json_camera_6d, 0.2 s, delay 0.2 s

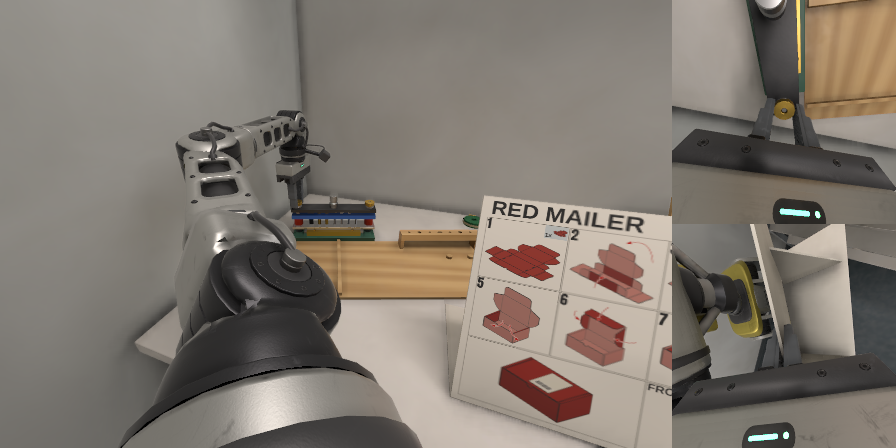R 225 271 -11, -54 62 57, 83 31 45, 3. L -113 -65 720, 0 88 48, -32 46 -83, 26. Base. Head 74 29. Camera 406, 0 -88 -48
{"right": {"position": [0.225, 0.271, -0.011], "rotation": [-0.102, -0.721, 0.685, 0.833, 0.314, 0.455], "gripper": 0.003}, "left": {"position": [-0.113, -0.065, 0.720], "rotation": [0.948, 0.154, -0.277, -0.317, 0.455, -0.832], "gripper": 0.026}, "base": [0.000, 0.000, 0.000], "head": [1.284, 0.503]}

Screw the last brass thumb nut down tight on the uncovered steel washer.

{"right": {"position": [0.225, 0.270, -0.012], "rotation": [-0.100, -0.721, 0.686, 0.830, 0.320, 0.457], "gripper": 0.000}, "left": {"position": [-0.111, -0.065, 0.720], "rotation": [0.342, 0.454, -0.823, -0.940, 0.163, -0.300], "gripper": 0.000}, "base": [0.000, 0.000, 0.000], "head": [1.283, 0.503]}
